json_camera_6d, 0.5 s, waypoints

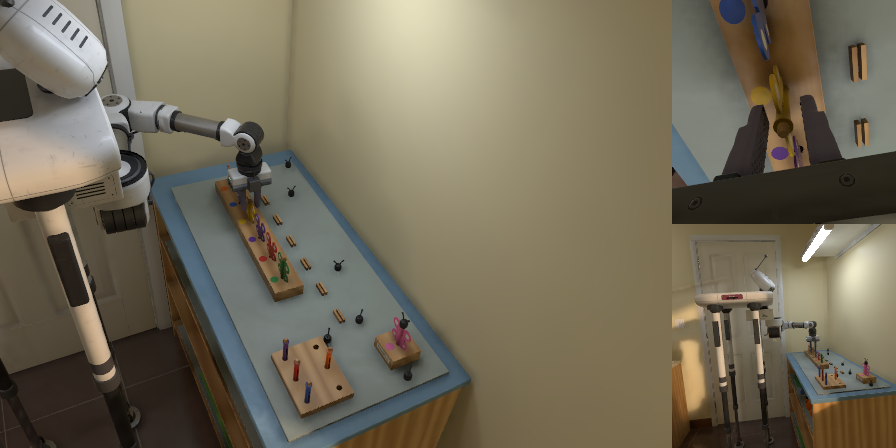R -244 -57 1581, -8 75 66, 89 -24 38, 28. Base. Camera 1117, 9 -75 -66
{"arm": {"position": [-0.244, -0.057, 1.581], "rotation": [-0.443, -0.619, 0.649, 0.893, -0.236, 0.384], "gripper": 0.028}, "base": [0.000, 0.000, 0.000]}

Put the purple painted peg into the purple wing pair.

{"arm": {"position": [-0.229, -0.067, 1.523], "rotation": [-0.443, -0.620, 0.648, 0.892, -0.235, 0.385], "gripper": 0.028}, "base": [0.000, 0.000, 0.000]}
